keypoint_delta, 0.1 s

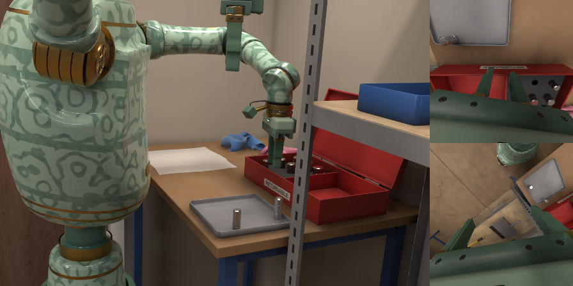R 31 60 788, 0 100 0, 2 0 100, 110. L 169 339 1159, 0 100 1, -19 -1 98, 31. Base. Camera 449, 1 25 97, 100 -5 0

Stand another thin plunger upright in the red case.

R500500500500500500500500500 L500499456499501498502500499 B500500500
